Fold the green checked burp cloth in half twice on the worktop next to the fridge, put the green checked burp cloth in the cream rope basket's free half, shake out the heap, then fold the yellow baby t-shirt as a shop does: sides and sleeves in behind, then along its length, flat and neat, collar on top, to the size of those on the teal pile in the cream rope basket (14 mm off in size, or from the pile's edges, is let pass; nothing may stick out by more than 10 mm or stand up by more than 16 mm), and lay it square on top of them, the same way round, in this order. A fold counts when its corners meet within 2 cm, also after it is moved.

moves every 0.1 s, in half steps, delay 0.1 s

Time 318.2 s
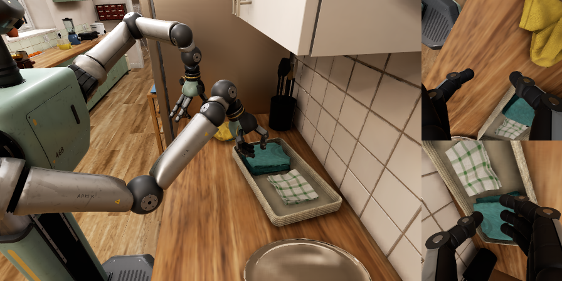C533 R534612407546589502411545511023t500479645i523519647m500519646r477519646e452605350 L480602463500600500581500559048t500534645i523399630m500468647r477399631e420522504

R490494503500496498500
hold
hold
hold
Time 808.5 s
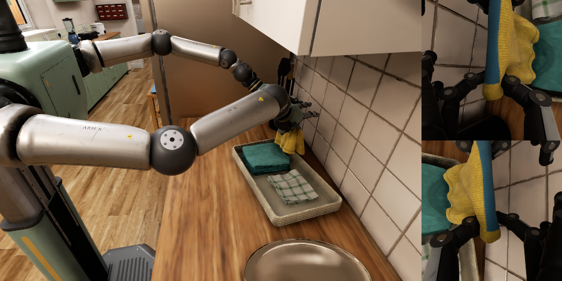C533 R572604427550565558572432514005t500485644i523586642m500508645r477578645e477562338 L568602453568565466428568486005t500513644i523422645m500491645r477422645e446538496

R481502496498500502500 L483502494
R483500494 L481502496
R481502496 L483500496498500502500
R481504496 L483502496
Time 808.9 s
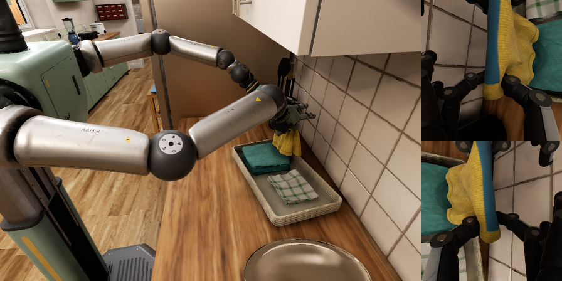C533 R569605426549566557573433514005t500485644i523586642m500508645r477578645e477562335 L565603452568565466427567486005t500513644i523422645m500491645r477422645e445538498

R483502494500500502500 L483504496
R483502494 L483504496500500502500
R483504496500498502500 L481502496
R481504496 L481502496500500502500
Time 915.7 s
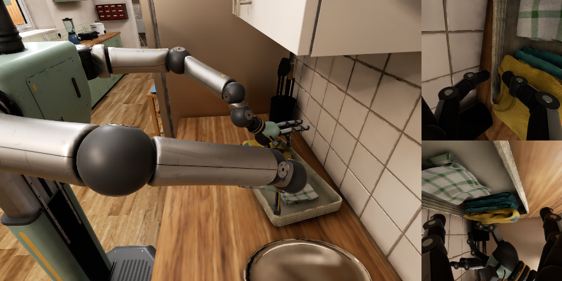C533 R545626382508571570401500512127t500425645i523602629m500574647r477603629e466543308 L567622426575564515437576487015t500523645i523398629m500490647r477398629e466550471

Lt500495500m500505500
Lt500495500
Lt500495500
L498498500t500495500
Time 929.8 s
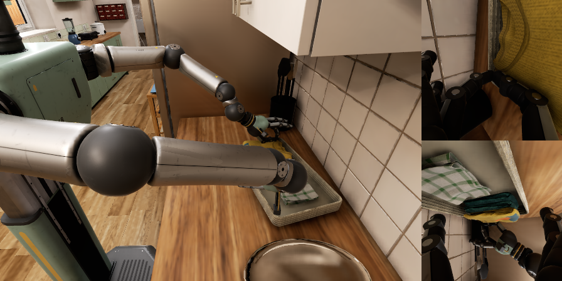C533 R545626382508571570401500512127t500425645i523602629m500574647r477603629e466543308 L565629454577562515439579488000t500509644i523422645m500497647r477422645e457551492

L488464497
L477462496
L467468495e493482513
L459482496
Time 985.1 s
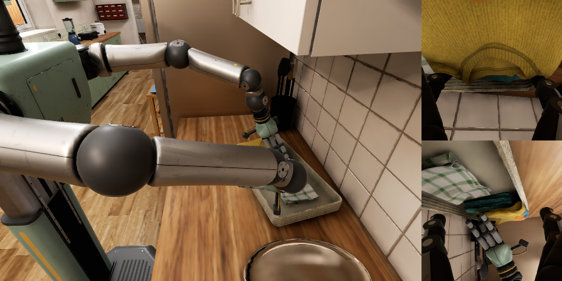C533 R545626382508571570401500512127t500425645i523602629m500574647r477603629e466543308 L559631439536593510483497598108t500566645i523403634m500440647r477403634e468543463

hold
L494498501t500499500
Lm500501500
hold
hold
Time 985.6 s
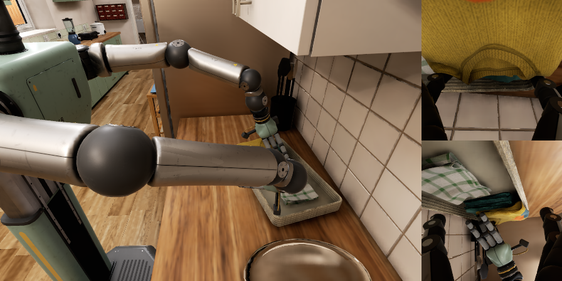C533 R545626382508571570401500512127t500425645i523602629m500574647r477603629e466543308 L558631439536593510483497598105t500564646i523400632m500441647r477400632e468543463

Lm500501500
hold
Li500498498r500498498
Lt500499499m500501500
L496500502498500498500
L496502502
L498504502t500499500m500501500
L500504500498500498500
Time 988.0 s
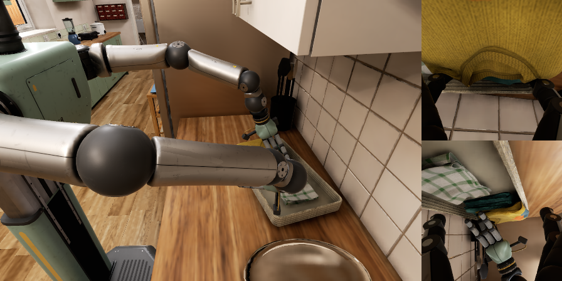C533 R545626382508571570401500512127t500425645i523602629m500574647r477603629e466543308 L560633439538592507483500598100t500561645i523401632m500443646r477401632e467545465

L502500502
L502498502m500502500
hold
L500498500t500499500m500502500
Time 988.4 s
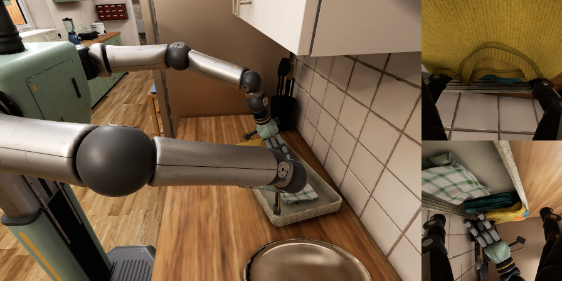C533 R545626382508571570401500512127t500425645i523602629m500574647r477603629e466543308 L561633440538592507482500598098t500560645i523401632m500444646r477401632e468545464

L502498500m500502501
Lm500502501
L498498502t500499500
L498498502
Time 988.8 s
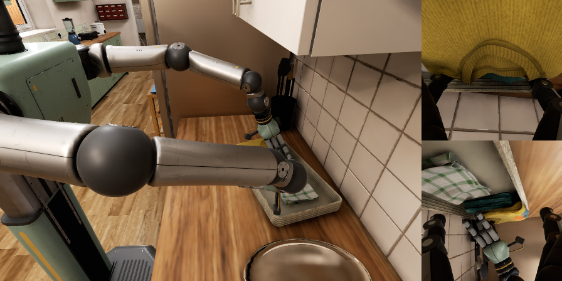C533 R545626382508571570401500512127t500425645i523602629m500574647r477603629e466543308 L561633440538592507482500598096t500559645i523401632m500446647r477401632e468545463

Lm500501500
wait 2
Lt500499500i500497497m500501500r500497497
L500494502m500500499
L502488502t500501500i500496496m500497500r500496496
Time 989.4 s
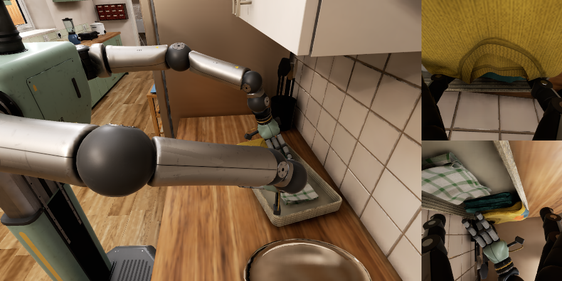C533 R545626382508571570401500512127t500425645i523602629m500574647r477603629e466543308 L562633440538592507482500598095t500559645i523401632m500446647r477401632e468545463

L504480502t500503500i500497498m500494500r500496496
L504474502498500498500t500504500m500493500
L500466504496498496500i500496496
L495462507493494495500
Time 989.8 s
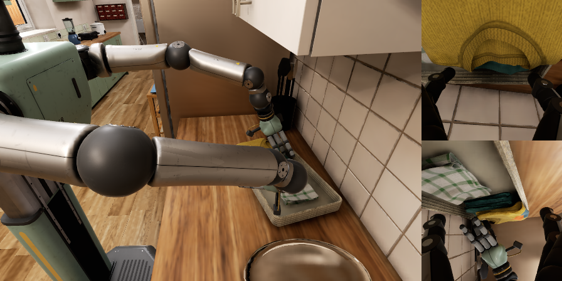C533 R545626382508571570401500512127t500425645i523602629m500574647r477603629e466543308 L564628440539592506482501598102t500561645i523400631m500441647r477402633e468544462

L489460509491492493500i500498498r500496496
L489460509491494493500
L487466509491494493500
L487474507491492493500t500497500m500502500
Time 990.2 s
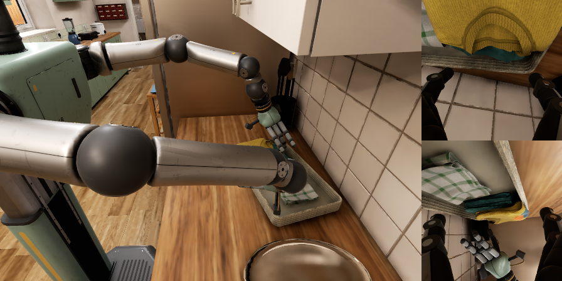C533 R545626382508571570401500512127t500425645i523602629m500574647r477603629e466543308 L563620442543590503478508597105t500562645i523397629m500440647r477402633e466540471

L487482509485492496500t500494500m500506500
L487488513481494496500t500490500m500509500
L486492518480494498500t500489500m500511500
L482492518478494498500m500511500
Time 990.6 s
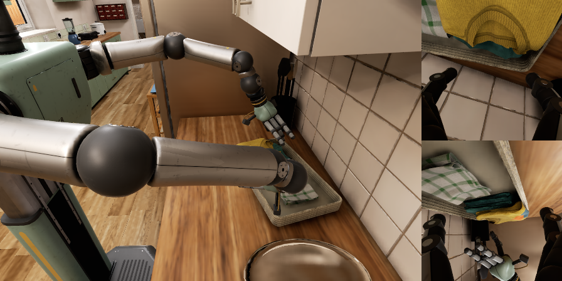C533 R545626382508571570401500512127t500425645i523602629m500574647r477603629e466543308 L560617444547588495473519594092t500556645i523397629m500446646r477402633e463539481

L480492520478494498500t500494500m500511500
L480494522480494498500t500495500m500512500
L480494522478494498500t500494500m500512500
L480496520478494498500t500492500m500505500
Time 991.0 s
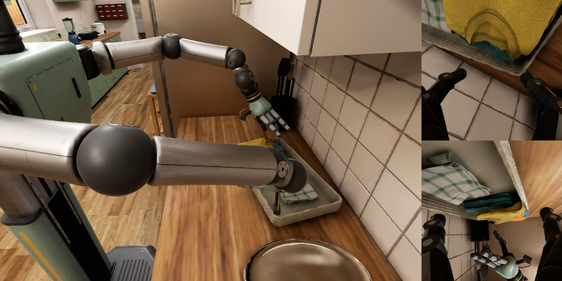C533 R545626382508571570401500512127t500425645i523602629m500574647r477603629e466543308 L557616449548586483469535588072t500549645i523397629m500459646r477402633e457541493

L480496522478494498500t500491500m500505500
L480498522478494498500t500491500m500503500
L484498520480494498500t500496500
L486498518480496498500t500495500m500502500
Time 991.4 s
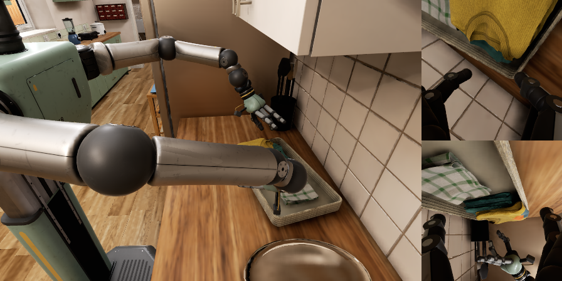C533 R545626382508571570401500512127t500425645i523602629m500574647r477603629e466543308 L553615454550582472465549580057t500540645i523397629m500465647r477402633e450545504

L486500516478498502500t500495500
L488504515479498506500t500499500i500501501m500502500r500496497
L490508515479500508500t500499500i500500501m500501500r500495496
L489514513481502510500t500499500m500501500
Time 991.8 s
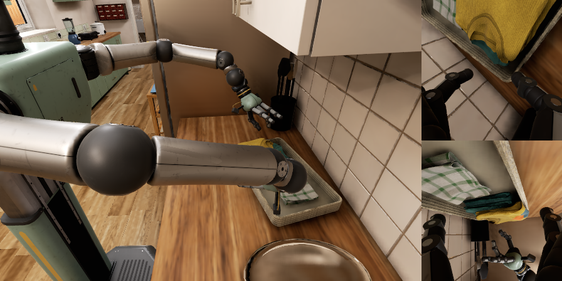C533 R545626382508571570401500512127t500425645i523602629m500574647r477603629e466543308 L551616457549578460462560571052t500537645i523397629m500467647r477401632e445548509

L491518513481502510500t500498500i500502502m500501500r500499499
L491518509483500508500i500501500m500499500r500499499
L493516507487500507500i500499499m500499500
L495512507489500505500r500498498
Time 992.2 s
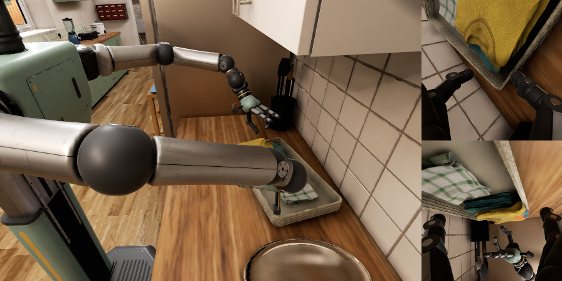C533 R545627382508571570401500512127t500425645i523602629m500574647r477603629e466543308 L550620460543575449459566562051t500536645i523400631m500467647r477399631e444552510

L494508503492500503500i500496497
L496504500496500502500i500497497
Li500499499r500497497
L496500498
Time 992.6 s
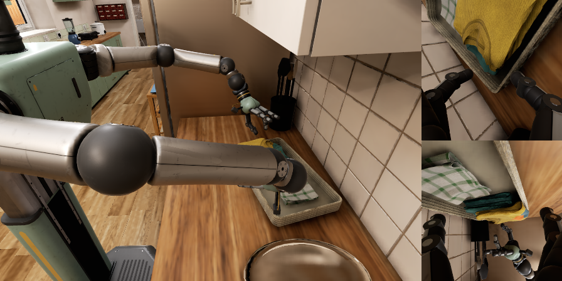C533 R545626382508571570401500512127t500425645i523602629m500574647r477603629e466543308 L549622461541573445457568559051t500535645i523398629m500467647r477400631e444553509

L496498498500500500500
hold
L498498498500502500500t500498500m500501500r500498498
L501502494502504502500t500496499i500501501m500505499
L505502487504508504500t500498500i500500499m500501500
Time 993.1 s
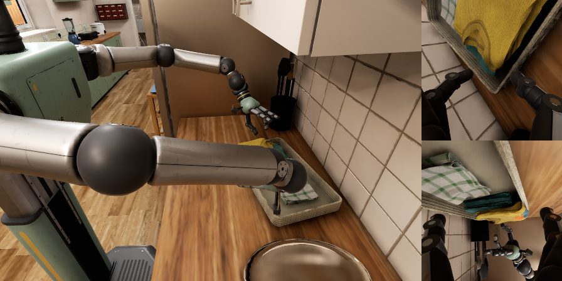C533 R545626382508571570401500512127t500425645i523602629m500574647r477603629e466543308 L549622461541573445457568559051t500535645i523398629m500467647r477400631e445554509

L506502485504510504500t500498500i500500499m500502500
L508502485504510504500t500495499i500502502m500507499r500499499
L507504487504510504500t500499500i500499499m500500501r500497497
L505502487504508502500t500496499i500501501m500505499r500498498
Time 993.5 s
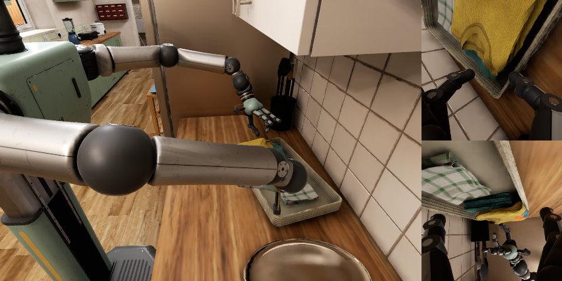C533 R545627382508571570401500512127t500425645i523602629m500574647r477603629e466543308 L551624458535576445459565564044t500532645i523398629m500470646r477400632e450552503

L503504490t500500501i500500499m500500501r500496497
L499508492t500499500i500498498m500503500
L497510494500498500500t500495499i500498498m500508498r500498499
L497512494498498498500t500497500i500496496m500502500r500498498
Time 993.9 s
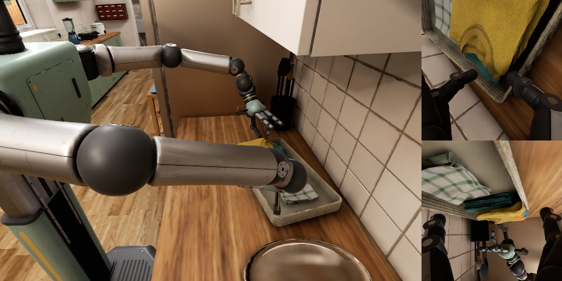C533 R545626382508571570401500512127t500425645i523602629m500574647r477603629e466543308 L552625456532577445461564566040t500530645i523402633m500473646r477399631e453552499

L499512492498498498500t500499500m500501500
L499510492t500497500i500496497m500504500r500501500
L499508492502498502500t500500501i500495496m500500501r500499499
L498506496504500502500t500496501m500502501r500498498
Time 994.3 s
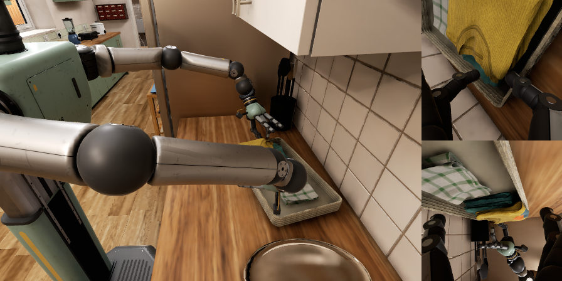C533 R545626382508571570401500512127t500425645i523602629m500574647r477603629e466543308 L553628455533576444461565565033t500528644i523402633m500477646r477400631e453554498

L498504496506500503500t500500501m500499500
L498504496506500503500t500496499i500500499m500506498r500498498
L497504494506502503500t500498500i500499499m500502500r500497497
L496504496506502503500t500495500m500503501
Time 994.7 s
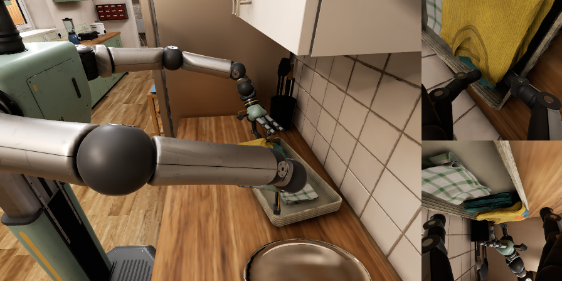C533 R545626382508571570401500512127t500425645i523602629m500574647r477603629e466543308 L553630455532578447459562567030t500526645i523399630m500478646r477401632e455554496

L497504494506502503500t500497499m500502500
L497504494509500505500t500492498i500500499m500510497r500499499
L497502494509500505500t500488496i500504503m500516494r500502502
L497500494511500505500i500507505r500505504
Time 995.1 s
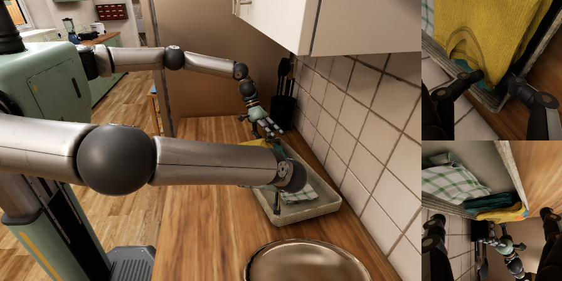C533 R545626382508571570401500512127t500425645i523602629m500574647r477603629e466543308 L553632454529582451458557571020t500521644i523400632m500483646r477402633e457552492

L498502496511502505500t500492498i500506504m500510497r500506504
L495502494509502505500t500494499i500503502r500506504
L496500498i500501500m500506498r500505503
L496498498t500494499m500506498r500507504
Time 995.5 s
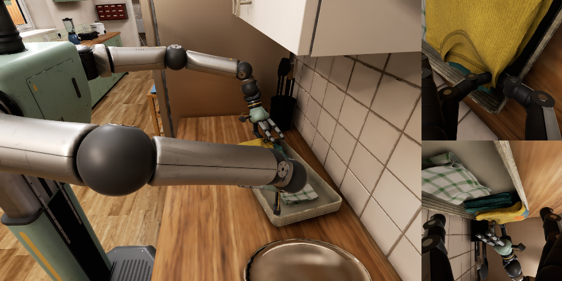C533 R545626382508571570401500512127t500425645i523602629m500574647r477603629e466543308 L553632453525587456457550575002t500513643i523412641m500493643r477409638e460551486

Lt500496499m500504499r500507504
Lt500498500m500501501r500507504
Lt500499500i500495496m500500501
Lt500500501i500493495m500499501r500501500
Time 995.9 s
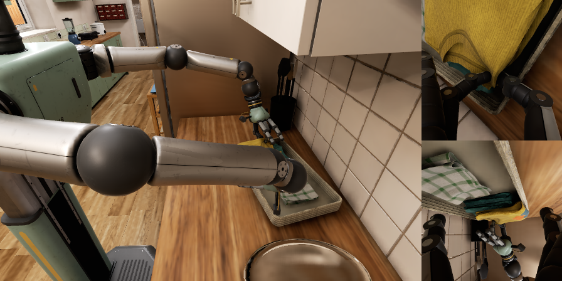C533 R545626382508571570401500512127t500425645i523602629m500574647r477603629e466543308 L553632454525587457456550575002t500513643i523415643m500493644r477416642e461551486

Li500491494m500499501r500496497
L494500497i500489493m500498501r500492495
Li500490492r500491494
Li500492494r500491495
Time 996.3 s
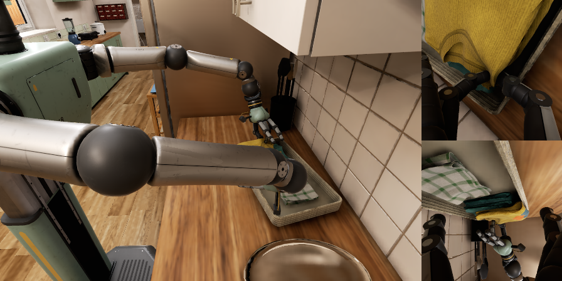C533 R545626382508571570401500512127t500425645i523602629m500574647r477603629e466543308 L553632453525587457456550575004t500513644i523410640m500491645r477414641e461551486

L496498498t500501501m500499501r500493495
Li500498498r500494496
L496498496502500502500t500500501i500498498m500501500r500496497
L496500496506498503500t500496499i500499499m500507498r500499499
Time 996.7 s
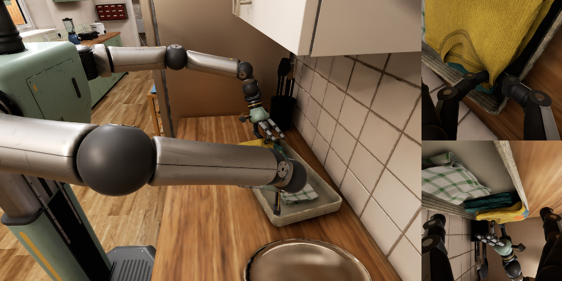C533 R545626382508571570401500512127t500425645i523602629m500574647r477603629e466543308 L553632453525587457456550575005t500512644i523403634m500490646r477405635e461551486

L497498494513498507500t500493497i500505504m500512495r500505504
L497498492517498508500t500489495m500517492r500506505
L499498492517498508500i500506505m500517492r500507505
L497498494517498510500i500507504r500507504
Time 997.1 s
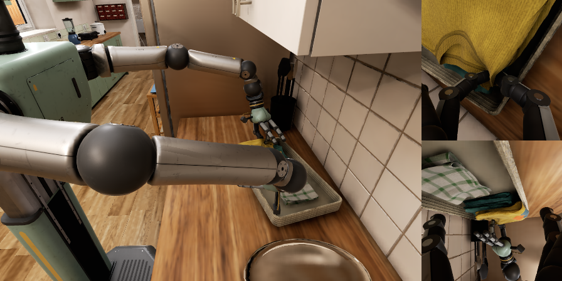C533 R545626382508571570401500512127t500425645i523602629m500574647r477603629e466543308 L553633453521591464453541578001t500511644i523406636m500492645r477406636e463549479

L497496494515498508500i500505504r500504503e522498421
L496496496509498505500t500489495r500506503
L494496499i500505503r500506503
L492498501502500500500i500503501r500503501
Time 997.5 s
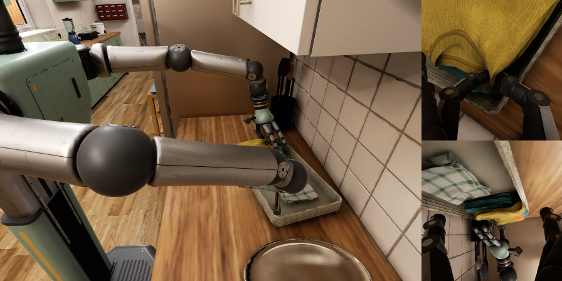C533 R545626382508571570401500512127t500425645i523602629m500574647r477603629e466543308 L554632452516595474450531581001t500511644i523411640m500492645r477412641e467547467

Li500501501r500504502
Li500502501r500505502
Li500503502
Li500498499
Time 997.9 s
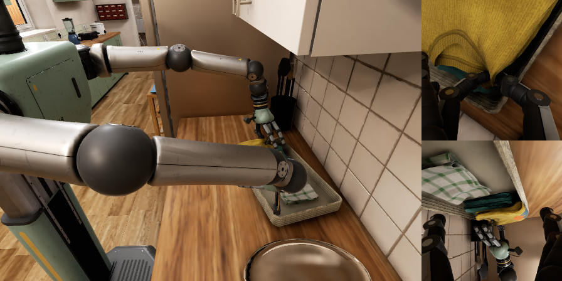C533 R545626382508571570401500512127t500425645i523602629m500574647r477603629e466543308 L554632452516595474450530581001t500511644i523413641m500492645r477419644e467547467

hold
hold
hold
L490498499
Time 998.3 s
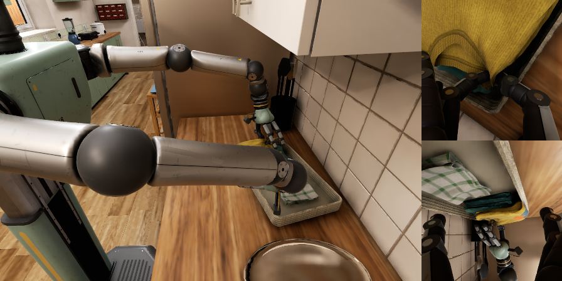C533 R545626382508571570401500512127t500425645i523602629m500574647r477603629e466543308 L554632452516595474450530581001t500511644i523414642m500492645r477422645e467547467

L490498501
L490498501
hold
hold
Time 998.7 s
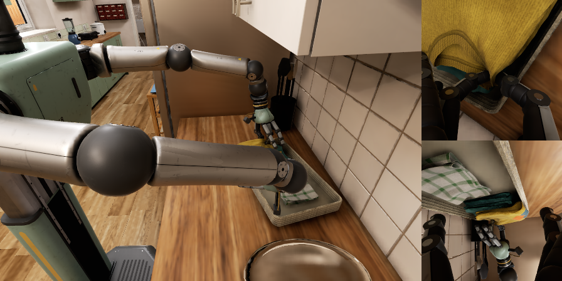C533 R545626382508571570401500512127t500425645i523602629m500574647r477603629e466543308 L554632452516595474450530581001t500511644i523413641m500492645r477422645e467547468

hold
hold
L492498499498500498500
L492498499496500498500
L492498501494500497500
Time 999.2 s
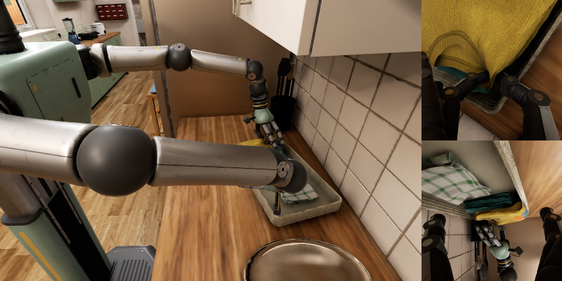C533 R545626382508571570401500512127t500425645i523602629m500574647r477603629e466543308 L554632452516595474450531581001t500511644i523412641m500492645r477422645e467547469

L492496501491500495500
L492494503489500493500
L494494501489500493500
L494494501489500493500
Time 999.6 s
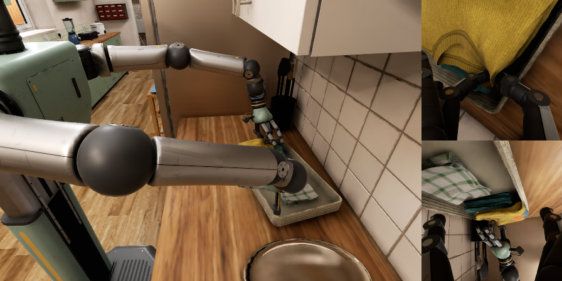C533 R545626382508571570401500512127t500425645i523602629m500574647r477603629e466543308 L553632453519593468451537579001t500511644i523412641m500492645r477422645e464547476

L496496500489500493500
L498496504491500495500
L502496504491500495500
L504496504493500495500
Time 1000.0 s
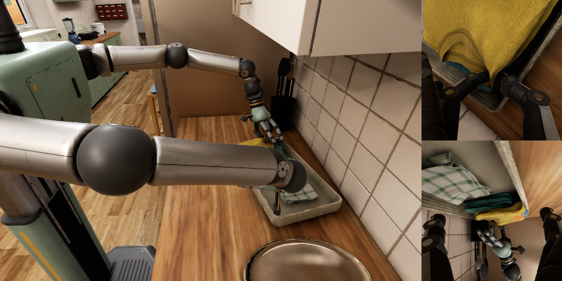C533 R545626382508571570401500512127t500425645i523602629m500574647r477603629e466543308 L554631453523589462453545576001t500511644i523412641m500492645r477422645e462549483

L504498504494500497500
L502496502
L500498500498500498500
hold
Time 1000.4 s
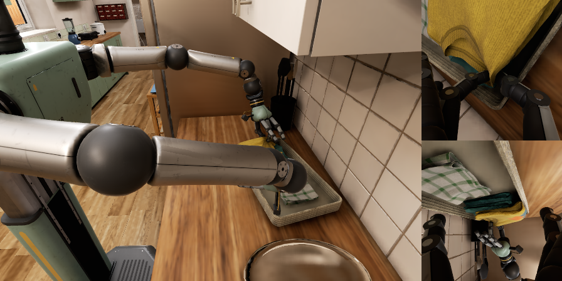C533 R545626382508571570401500512127t500425645i523602629m500574647r477603629e466543308 L556631454525587458454549574001t500511644i523412641m500492645r477422645e462550483

L494498499
hold
hold
hold
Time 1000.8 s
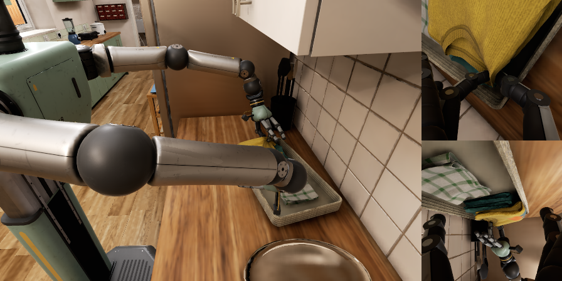C533 R545626382508571570401500512127t500425645i523602629m500574647r477603629e466543308 L556631454526587457455550574001t500511644i523412641m500492645r477422645e462550483

hold
L496498498
L498496496
hold
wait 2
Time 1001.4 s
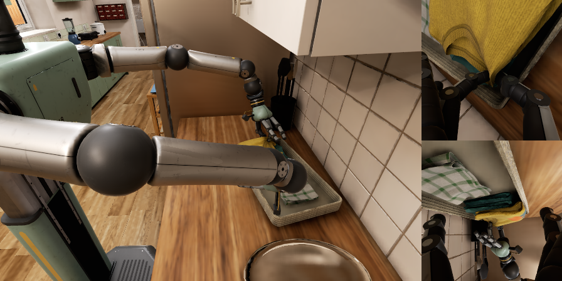C533 R545626382508571570401500512127t500425645i523602629m500574647r477603629e466543308 L556631454526587457455550574001t500511644i523412641m500492645r477422645e462550482

hold
L496498500
L496498500498498498500
L496498500
L496498502496498496500
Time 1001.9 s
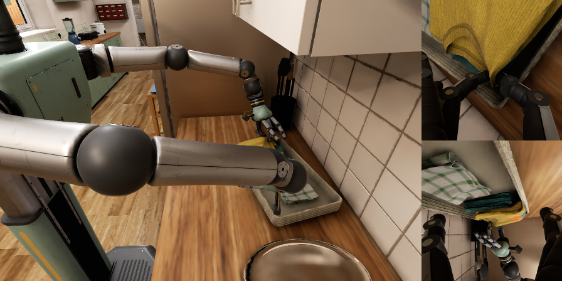C533 R545626382508571570401500512127t500425645i523602629m500574647r477603629e466543308 L557631454527586457454551573001t500511644i523412641m500492645r477422645e462550483

L498496502496496496500
L498498504496496496500
L500496502496496496500
L500496502496496496500
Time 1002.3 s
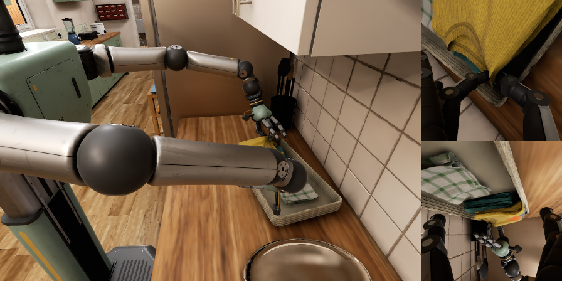C533 R545626382508571570401500512127t500425645i523602629m500574647r477603629e466543308 L557631455530584455454554570001t500511644i523412641m500492645r477422645e461551486

L500496500496496496500
L498498500496496498500
hold
L498498500500498498500
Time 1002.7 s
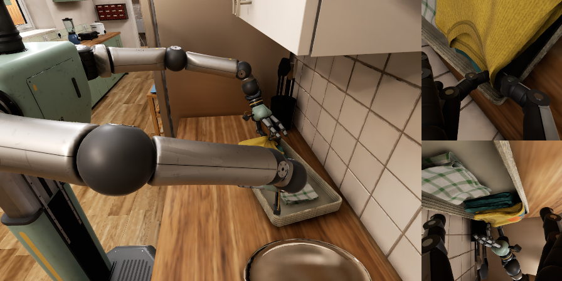C533 R545626382508571570401500512127t500425645i523602629m500574647r477603629e466543308 L558630455532582453453557567001t500511644i523412641m500492645r477422645e459552488

hold
hold
hold
L496496498498500500500
L496496500
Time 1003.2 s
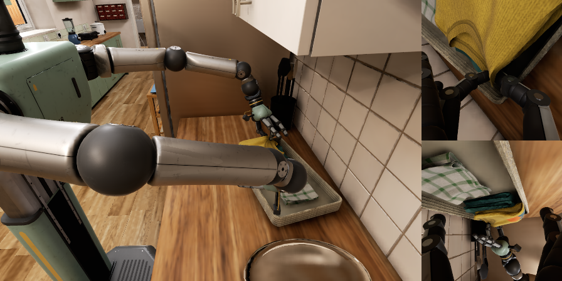C533 R545626382508571570401500512127t500425645i523602629m500574647r477603629e466543308 L559630456533582453453557567001t500511644i523412641m500492645r477422645e459553489

L498498500498500498500
L500500500496498496500
L500500502496498496500
L500498502496498496500
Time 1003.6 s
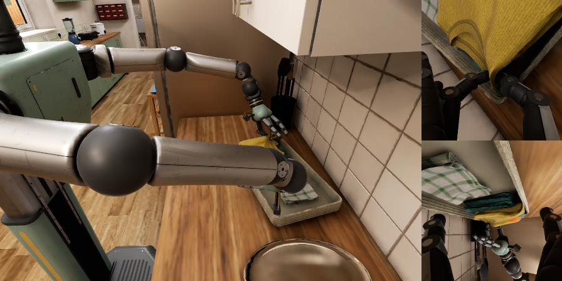C533 R545626382508571570401500512127t500425645i523602629m500574647r477603629e466543308 L559630456534580451453559565001t500511644i523412641m500492645r477422645e459554489

L500498500496498496500
L500500500494498497500
L502500500493500495500
L502500500495500494500
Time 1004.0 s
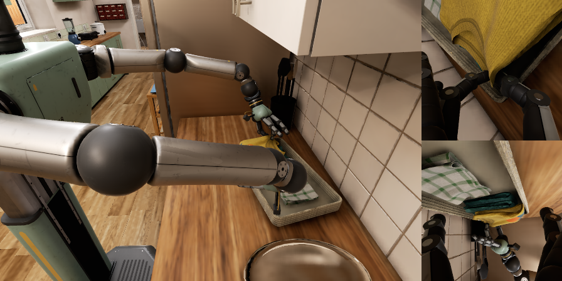C533 R545626382508571570401500512127t500425645i523602629m500574647r477603629e466543308 L560631456537578449454562563001t500511644i523412641m500492645r477422645e458555490

L500502500496500496500
L500502498
L498500498498500498500
L498498498498500498500
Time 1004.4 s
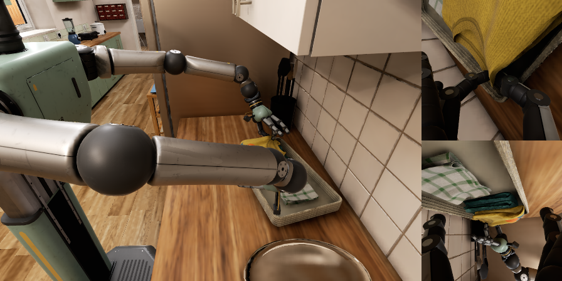C533 R545626382508571570401500512127t500425645i523602629m500574647r477603629e466543308 L561631457539575446455566560001t500511644i523412641m500492645r477422645e458557490

L496498498
hold
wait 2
L496496496t500490496i500498498m500515493r500499500
L497494494t500495498i500493495m500508496r500490495
